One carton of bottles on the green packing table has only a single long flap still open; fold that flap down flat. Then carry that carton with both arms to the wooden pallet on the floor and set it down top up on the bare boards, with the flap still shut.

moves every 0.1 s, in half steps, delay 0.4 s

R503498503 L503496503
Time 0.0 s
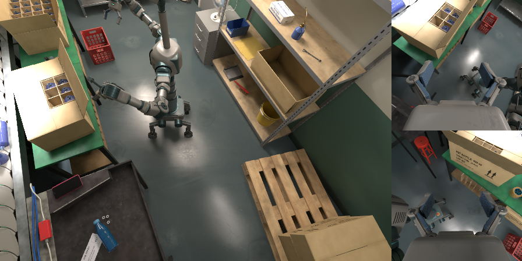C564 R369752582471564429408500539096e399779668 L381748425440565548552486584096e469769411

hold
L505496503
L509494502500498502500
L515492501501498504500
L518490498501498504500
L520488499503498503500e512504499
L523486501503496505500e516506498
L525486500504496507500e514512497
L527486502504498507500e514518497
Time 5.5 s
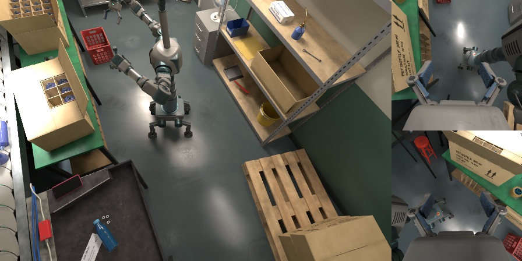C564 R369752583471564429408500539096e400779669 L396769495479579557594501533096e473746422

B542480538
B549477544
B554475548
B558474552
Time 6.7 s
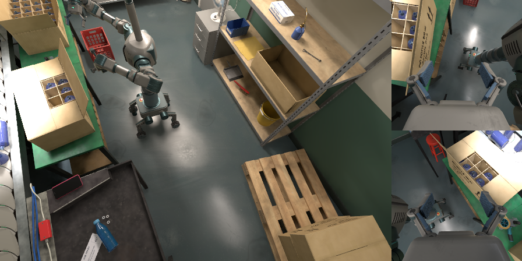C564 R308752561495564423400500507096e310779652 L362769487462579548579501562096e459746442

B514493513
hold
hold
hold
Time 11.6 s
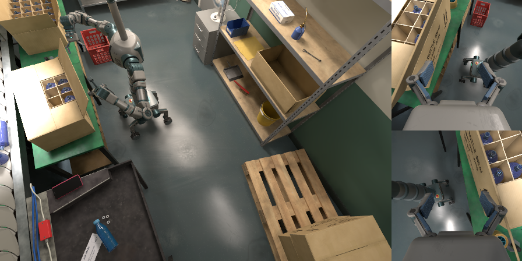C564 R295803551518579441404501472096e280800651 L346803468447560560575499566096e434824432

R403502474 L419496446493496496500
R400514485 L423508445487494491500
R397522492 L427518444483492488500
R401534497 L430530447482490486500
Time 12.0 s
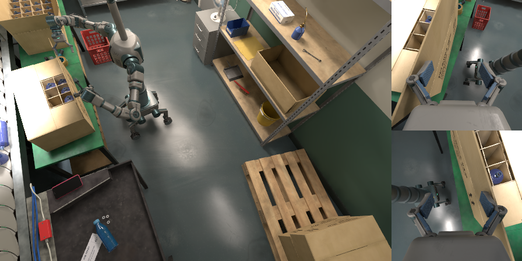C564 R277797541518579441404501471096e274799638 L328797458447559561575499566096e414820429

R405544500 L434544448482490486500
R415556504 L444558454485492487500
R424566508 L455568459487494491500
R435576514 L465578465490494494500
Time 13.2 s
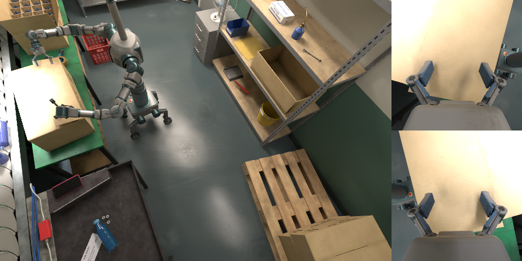C564 R227830539519579441404501471096e272810626 L294830430456579543569500572096e387818433

R464468529496492515500 L511468454488508511500
R451482537493488522500 L510482440483512516500
R445496538491486529500 L508496432479514522500
R442502539491486531500 L508502430477516524500
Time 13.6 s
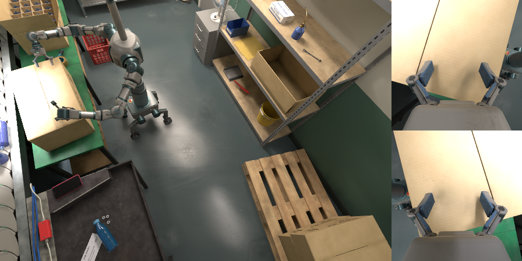C564 R226832541518579441404500471096e272810627 L294831429455579542569501572096e388818433

R442502539491486531500 L508500430477516524500
R442500539489484531500 L508500430477514522500
R445502538491486529500 L507500435479514522500
R458500529494490524500 L506500449484512518500
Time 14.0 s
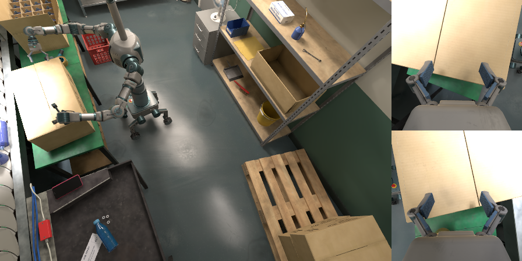C564 R215828548510577438409483463096e272808628 L296828416449578537574517565096e389815431

R472500519496492517500 L504498466488508511500
R488498509 L504498485493502506500
R499496504499500502500
hold
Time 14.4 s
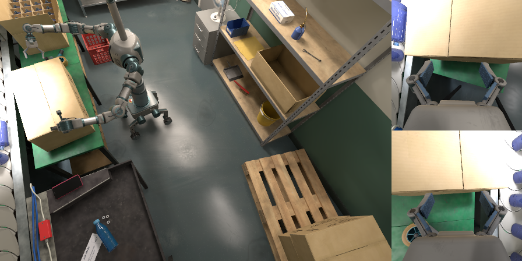C564 R202829556501574433420460456096e272807628 L298829400441574531576540551096e390813431

hold
hold
hold
R504498499
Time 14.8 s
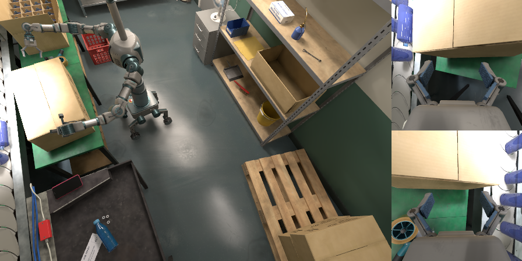C564 R198829559498572431425453454096e272807627 L298829395437572529575547546096e390812431

hold
hold
hold
R506516499 L499514506
R507538496 L497536511500502500500
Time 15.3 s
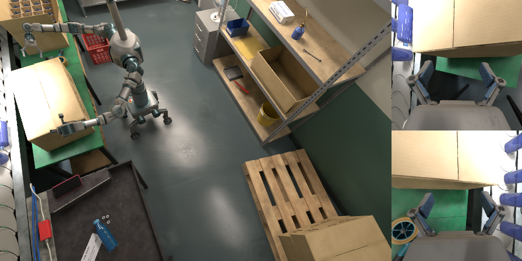C564 R198829559498572431425453454096e272807627 L298829396437572529575547546096e390812431

R510562491 L494564516
R512578489 L490580519
R515578484 L489578523e494546516
R518564479 L488564526
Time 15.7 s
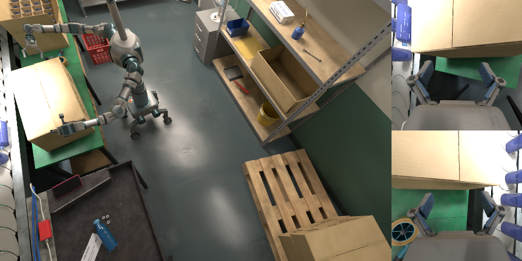C564 R199832558498572431424453454096e272808628 L298832396438573529575547546096e391813431

R521542474 L487544530
R521522474 L487524530
R519506475 L488508528
R522504472500498500494 L487504532500502500494
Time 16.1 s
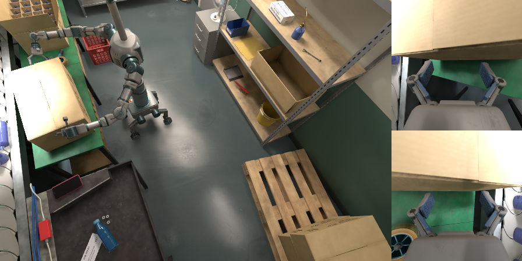C564 R201849555498572431425454454096e274816628 L295848400438573529576546546096e391821433

R522502470 L485504532
R522502470
hold
L485504530
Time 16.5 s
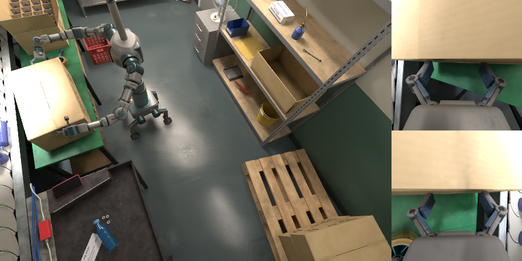C564 R203853552496572431424453455096e275819629 L293853404437573527575547547096e392826434

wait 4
R520500471 L485500530
R520494472 L486496528
R519482475 L488482526
R519464477 L490466525
R524442480 L493446529
R531428484 L502432533
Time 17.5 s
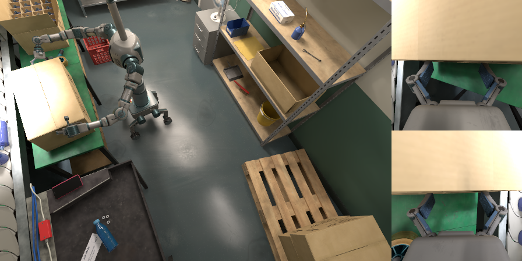C564 R203853552495573432424453455096e275819629 L293853404437573527575547547096e393826434

R543426492 L516430539
R556430501496496501500 L526436547
R568436508 L538442555
R575442513 L547444559
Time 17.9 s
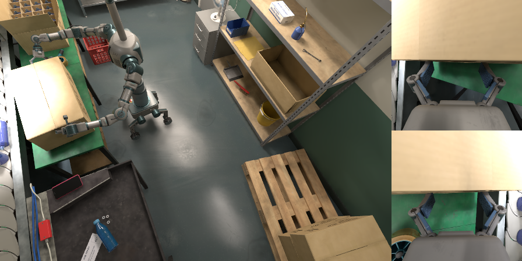C564 R203849552496574433424454454094e275817631 L293848404438574527575546547095e393824433

R573448511 L545450557
R565454507 L535458551
R551466498496496499500 L521470544
R538474489 L509478537
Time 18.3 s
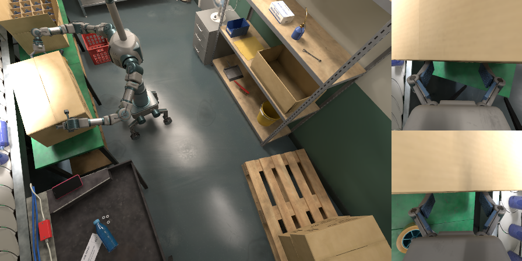C564 R211837557495574433424454455094e277814641 L301837408438574527575547547095e402822431

R527482483 L499486529
hold
L489492523502506501500
hold
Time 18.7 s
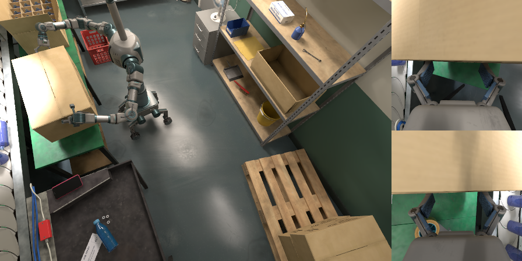C564 R221829563495574433424454455094e281811652 L311829415438573527575547546095e412820429

L492492525
hold
B495501504
B487502512
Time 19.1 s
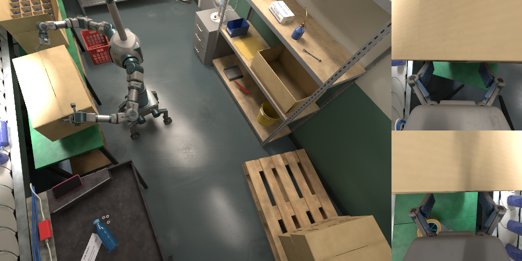C564 R222829564495574433424454455094e282811653 L312828415438573527575547546095e414820429

B477503522
B468504530
B460505537
B453506544
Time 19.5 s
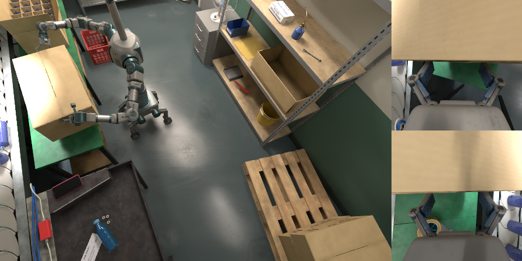C564 R222829563496574433424454454094e282811653 L312828415438574527575546547095e415820429

B446506551
B440506556
B436506560
B434507562
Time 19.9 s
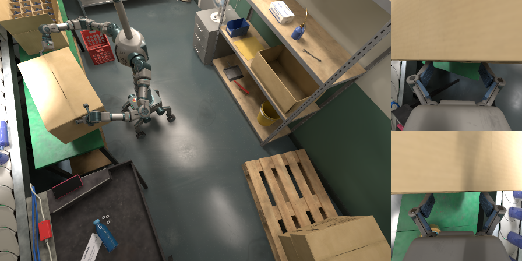C564 R235829555501574433428454448094e287811649 L338828415436574522571547553095e439820437

B432507563
B432507564
B433506564
B436506561
